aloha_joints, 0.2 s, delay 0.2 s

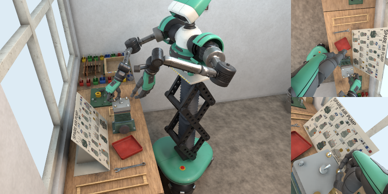R joints 69 22 -80 88 40 -68 56, 544 24 188, 1 0 -100, 97 25 1, 4, tips 17 32 107, 18 59 108, 7 44 65, -10 42 58, -22 41 53. L joints 95 71 -72 90 -69 91 -49, 501 302 451, 32 -85 -41, 8 -41 91, 10, tips 69 -88 87, 29 -109 120, 5 -116 127, -18 -110 121, -41 -93 104. Torso joints 381. Base. Camera 838 1257 1057, -31 -77 -56, -91 40 -4
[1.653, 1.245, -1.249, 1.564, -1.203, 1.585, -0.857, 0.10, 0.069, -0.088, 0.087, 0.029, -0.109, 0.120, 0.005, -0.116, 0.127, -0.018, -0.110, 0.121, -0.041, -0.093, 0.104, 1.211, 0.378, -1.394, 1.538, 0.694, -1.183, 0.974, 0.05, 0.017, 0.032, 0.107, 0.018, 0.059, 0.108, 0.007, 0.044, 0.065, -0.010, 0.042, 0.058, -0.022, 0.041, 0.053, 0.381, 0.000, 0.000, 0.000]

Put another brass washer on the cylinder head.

[1.653, 1.244, -1.249, 1.563, -1.203, 1.585, -0.857, 0.10, 0.068, -0.087, 0.087, 0.029, -0.110, 0.120, 0.005, -0.117, 0.127, -0.018, -0.110, 0.121, -0.041, -0.093, 0.105, 1.210, 0.377, -1.395, 1.536, 0.694, -1.182, 0.973, 0.18, 0.017, 0.023, 0.106, 0.017, 0.070, 0.108, 0.007, 0.044, 0.069, -0.010, 0.041, 0.061, -0.022, 0.040, 0.055, 0.381, 0.000, 0.000, 0.000]
